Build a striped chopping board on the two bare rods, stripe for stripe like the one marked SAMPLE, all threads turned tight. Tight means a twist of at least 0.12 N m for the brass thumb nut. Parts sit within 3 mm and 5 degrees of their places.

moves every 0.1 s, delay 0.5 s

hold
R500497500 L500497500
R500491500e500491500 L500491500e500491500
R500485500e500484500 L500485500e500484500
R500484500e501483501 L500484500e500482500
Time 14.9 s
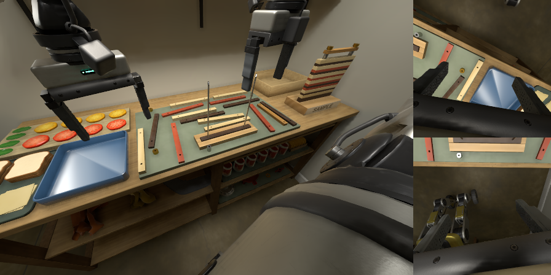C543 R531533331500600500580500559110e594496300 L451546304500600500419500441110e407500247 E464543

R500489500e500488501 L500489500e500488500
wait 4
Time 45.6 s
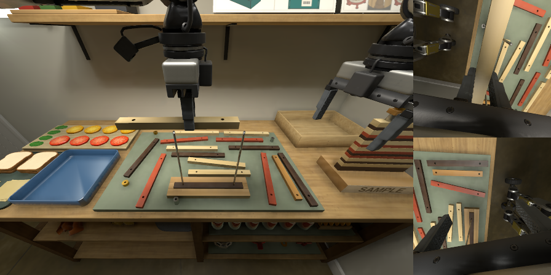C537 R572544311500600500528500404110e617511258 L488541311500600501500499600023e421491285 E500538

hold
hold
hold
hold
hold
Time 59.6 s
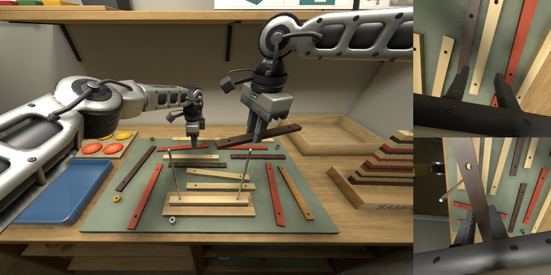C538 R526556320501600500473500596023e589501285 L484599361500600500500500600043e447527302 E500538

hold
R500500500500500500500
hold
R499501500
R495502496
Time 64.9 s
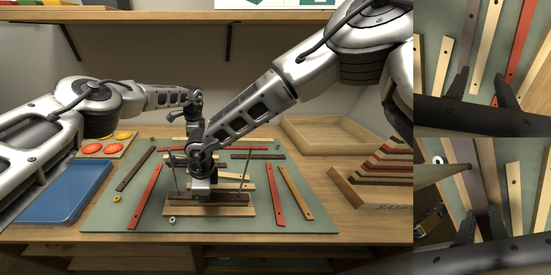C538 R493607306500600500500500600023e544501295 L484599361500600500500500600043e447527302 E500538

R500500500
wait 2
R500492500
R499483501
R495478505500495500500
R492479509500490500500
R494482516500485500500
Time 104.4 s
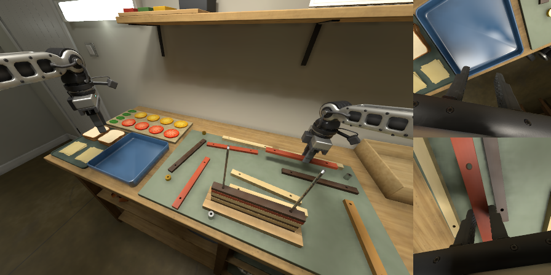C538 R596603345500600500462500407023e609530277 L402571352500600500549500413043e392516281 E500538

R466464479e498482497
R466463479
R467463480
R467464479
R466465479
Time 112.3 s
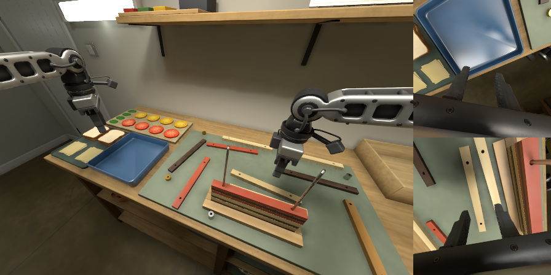C538 R557587321499600500454499411043e610519274 L402571352500600500549500413043e392516281 E500538

R552508503500502499500e510504482
R552507503e508505485
R552507503500502500500
R552506504500503500500
R551506504
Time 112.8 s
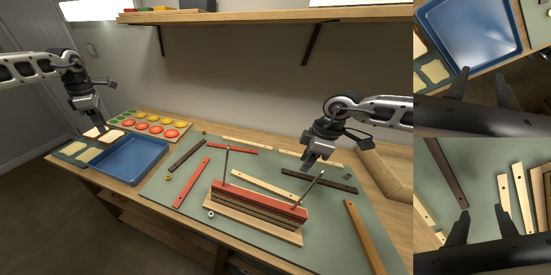C538 R582591326499600500450499413043e617523265 L402571352500600500549500413043e392516281 E500538

R551506504500502499500
R552505505
R552504506501501500500
R550504506501501500500
R545504505500501499500
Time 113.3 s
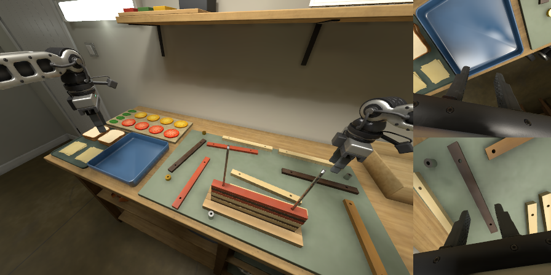C538 R611595328499600500447499415043e621526258 L402571352500600500549500413043e392516281 E500538

R535503504
R523502503
R511501502
R503500501
hold
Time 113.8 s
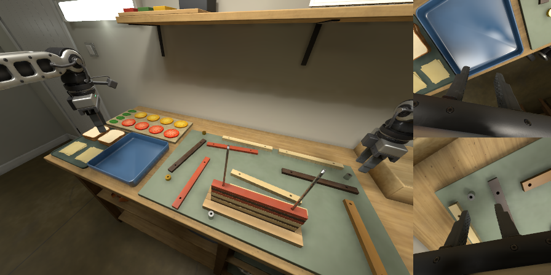C538 R639597331499600500444500417043e619529262 L402571352500600500549500413043e392516281 E500538

hold
B500500505
B500500519
R499500501 B500500537
R498499502 L498501500 B500500550
L498501499 B500500553
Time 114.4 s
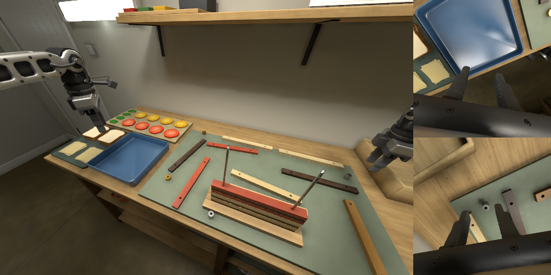C538 R647598332500600500444500417043e616531268 L402571352500600500549500413043e392516281 E500538

L499500499 B500500546
B500500532
L501499501
R502501498 L502499501
hold
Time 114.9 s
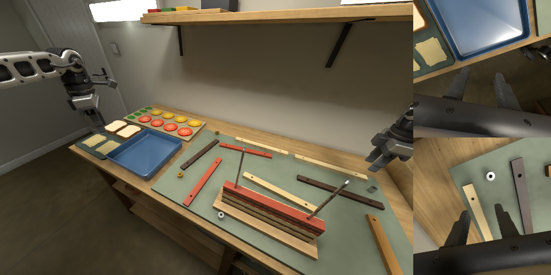C538 R647598332500600500444500417043e617531266 L402571352500600500549500413043e394516283 E500538

R500500500 L501500500
hold
hold
hold
R500501500500500500495
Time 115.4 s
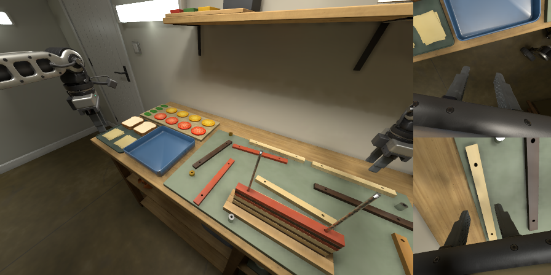C538 R648598331500600500444500417043e616531268 L402571352500600500549500413043e392516280 E500538

R499509500
R499518500
R499528499
R499534499
R499534500
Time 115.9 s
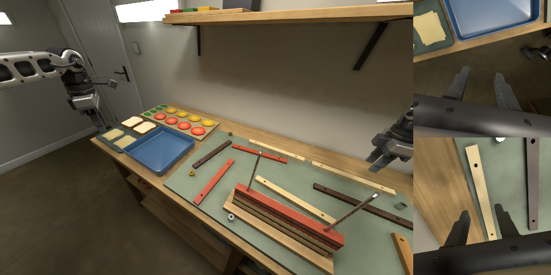C538 R647598332500600500444500417042e616531268 L402571352500600500549500413043e392516281 E500538

R500529500
R500522500
R500514500
R500507500
hold
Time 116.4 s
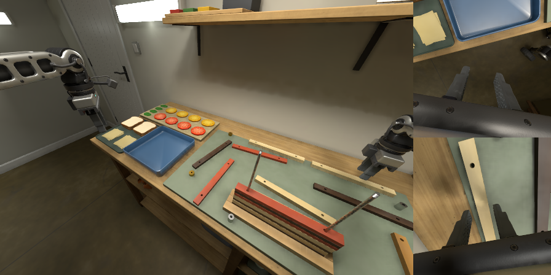C538 R647612331500600500444500417038e615536270 L402571352500600500549500413043e392516281 E500538

hold
R500500500500501500462
hold
R500500500500500500500
hold
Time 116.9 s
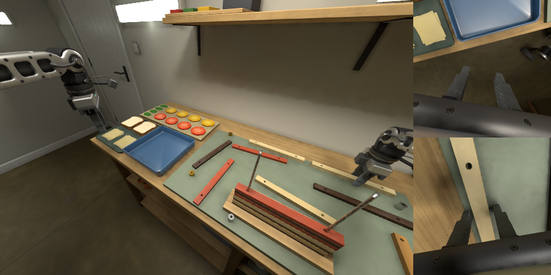C538 R647620331500600500444500417038e612542272 L402571352500600500549500413043e392516281 E500538

hold
hold
hold
hold
R500491500
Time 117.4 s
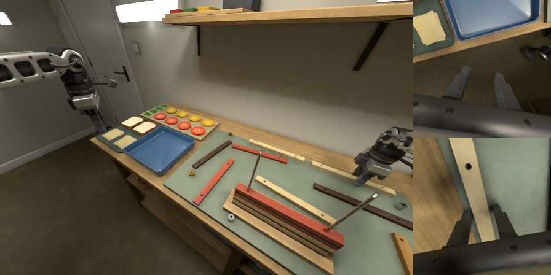C538 R647620331500600500444500417033e612542272 L402571352500600500549500413043e392516281 E500538

R500482500
R498478500500499500500
R494477499500497500500
R484475497500496500500
R472474495500495500500
R462474493500495501500
R457474492500496501500
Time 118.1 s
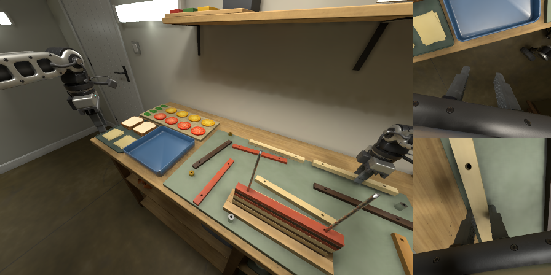C538 R647617331500600500444500417023e614540271 L402571352500600500549500413043e392516281 E500538

R454473492499496501500
R454473492499496500500e504489488
R454474492500497500500
R454474492500497501500
R454473492499496501500
